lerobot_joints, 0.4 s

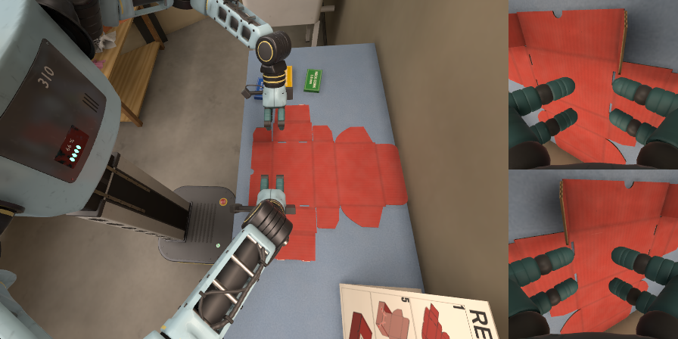R joints 90 35 -117 95 107 -40 -42, 463 -43 81, 0 47 -88, -1 88 47, 32, tips 19 -24 109, 19 24 109, -19 24 109, -19 -24 109. L joints 58 57 -76 98 94 -62 -57, 463 176 82, 1 -47 -88, 0 88 -47, 32, tips 19 24 109, 19 -24 109, -19 -24 109, -19 24 109. Torso joints 793. Base. Camera 495 -213 682, -13 38 -91, 99 6 -12
{"right_j1.pos": 89.5, "right_j2.pos": 34.6, "right_j3.pos": -117.1, "right_j4.pos": 95.4, "right_j5.pos": 107.3, "right_j6.pos": -39.5, "right_j7.pos": -42.3, "right_grip.pos": 29, "right_thumb_x.pos": 18.6, "right_thumb_y.pos": -24.5, "right_thumb_z.pos": 109.0, "right_index_x.pos": 18.6, "right_index_y.pos": 23.6, "right_index_z.pos": 109.1, "right_middle_x.pos": -18.6, "right_middle_y.pos": 23.6, "right_middle_z.pos": 109.1, "right_ring_x.pos": -18.6, "right_ring_y.pos": -23.8, "right_ring_z.pos": 109.1, "left_j1.pos": 57.6, "left_j2.pos": 57.4, "left_j3.pos": -76.2, "left_j4.pos": 98.4, "left_j5.pos": 94.3, "left_j6.pos": -61.6, "left_j7.pos": -57.1, "left_grip.pos": 29, "left_thumb_x.pos": 18.6, "left_thumb_y.pos": 24.4, "left_thumb_z.pos": 109.5, "left_index_x.pos": 18.6, "left_index_y.pos": -23.7, "left_index_z.pos": 109.0, "left_middle_x.pos": -18.6, "left_middle_y.pos": -23.7, "left_middle_z.pos": 109.0, "left_ring_x.pos": -18.6, "left_ring_y.pos": 24.3, "left_ring_z.pos": 108.9, "t1.pos": 792.7, "forward.pos": 0.0, "left.pos": 0.0, "turn_left.pos": 0.0}

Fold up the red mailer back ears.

{"right_j1.pos": 82.2, "right_j2.pos": 27.1, "right_j3.pos": -111.6, "right_j4.pos": 68.6, "right_j5.pos": 113.7, "right_j6.pos": -44.3, "right_j7.pos": -62.2, "right_grip.pos": 28, "right_thumb_x.pos": 18.6, "right_thumb_y.pos": -24.6, "right_thumb_z.pos": 109.1, "right_index_x.pos": 18.6, "right_index_y.pos": 23.9, "right_index_z.pos": 109.2, "right_middle_x.pos": -18.6, "right_middle_y.pos": 23.9, "right_middle_z.pos": 109.2, "right_ring_x.pos": -18.6, "right_ring_y.pos": -24.4, "right_ring_z.pos": 108.8, "left_j1.pos": 60.6, "left_j2.pos": 44.1, "left_j3.pos": -74.8, "left_j4.pos": 69.6, "left_j5.pos": 94.7, "left_j6.pos": -62.3, "left_j7.pos": -74.1, "left_grip.pos": 29, "left_thumb_x.pos": 18.6, "left_thumb_y.pos": 24.3, "left_thumb_z.pos": 109.5, "left_index_x.pos": 18.6, "left_index_y.pos": -24.0, "left_index_z.pos": 109.2, "left_middle_x.pos": -18.6, "left_middle_y.pos": -24.0, "left_middle_z.pos": 109.2, "left_ring_x.pos": -18.6, "left_ring_y.pos": 24.6, "left_ring_z.pos": 109.6, "t1.pos": 792.6, "forward.pos": 0.2, "left.pos": 0.1, "turn_left.pos": 0.0}
